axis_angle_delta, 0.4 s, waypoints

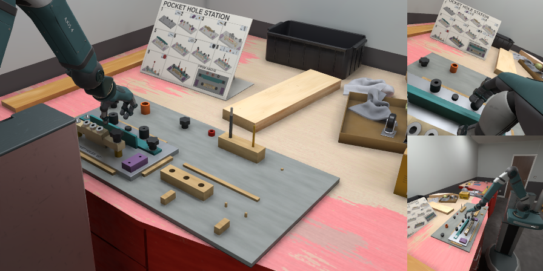R 217 -505 124, 32 -6 -95, -15 -99 1, 45, tips 15 17 125, 24 77 125, 7 77 125. Base. Camera -736 309 779, 53 -68 -50, -78 -62 1

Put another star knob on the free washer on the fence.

position: 11.8 -9.8 -2.3; rotation: -0.03 0.45 0.89 22.8; gripper: 4.6; thumb: 0.0 0.0 0.0; index: 0.0 0.0 0.0; middle: 0.0 0.0 0.0
base: 0.0 0.0 0.0
